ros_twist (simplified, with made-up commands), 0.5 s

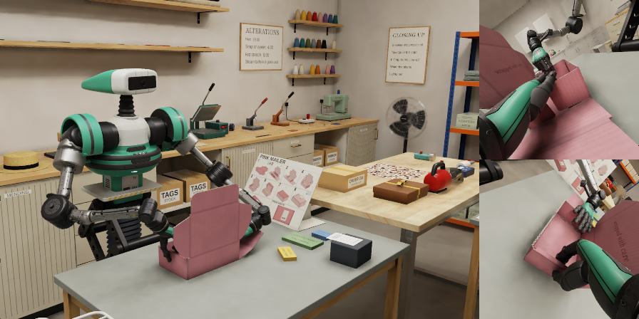R 440 -105 52, 1 -2 -100, 2 100 -2, 10, tips 16 37 122, 23 62 124, 7 62 123, -10 43 56, -22 41 51. L 446 131 9, -17 -49 -86, 2 87 -50, 27, tips 49 -106 74, 27 -144 97, 4 -153 102, -17 -145 97, -41 -126 81. Base. Camera 1655 -1031 726, -68 70 -21, 72 70 1

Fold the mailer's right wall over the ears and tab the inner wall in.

right_twist: {linear: {x: 0.001, y: 0.000, z: -0.003}, angular: {x: 0.15, y: 0.00, z: 0.00}}
right_gripper: {position: 0.000}
right_thumb: {thumb_x: -0.002, thumb_y: -0.024, thumb_z: 0.013}
right_index: {index_x: 0.001, index_y: 0.008, index_z: 0.002}
right_middle: {middle_x: 0.000, middle_y: 0.009, middle_z: 0.004}
right_ring: {ring_x: 0.000, ring_y: 0.000, ring_z: 0.000}
right_little: {little_x: 0.000, little_y: 0.000, little_z: 0.000}
left_twist: {linear: {x: 0.000, y: 0.000, z: 0.000}, angular: {x: 0.00, y: 0.00, z: 0.00}}
left_gripper: {position: 0.029}
left_thumb: {thumb_x: 0.000, thumb_y: 0.000, thumb_z: 0.000}
left_index: {index_x: 0.000, index_y: 0.000, index_z: 0.000}
left_middle: {middle_x: 0.000, middle_y: 0.000, middle_z: 0.000}
left_ring: {ring_x: 0.000, ring_y: 0.000, ring_z: 0.000}
left_little: {little_x: -0.001, little_y: -0.005, little_z: -0.008}
cmd_vel: {linear: {x: 0.000, y: 0.000}, angular: {z: 0.000}}
